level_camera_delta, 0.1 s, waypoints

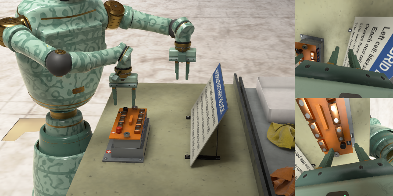R -107 735 1756, 0 100 1, -100 0 9, 64. L 135 659 1847, -1 100 0, 99 1 -12, 30. Base. Camera 875, -1 38 93, 100 2 0

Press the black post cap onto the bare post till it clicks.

R474465501500501500521 L500500500 B500500500
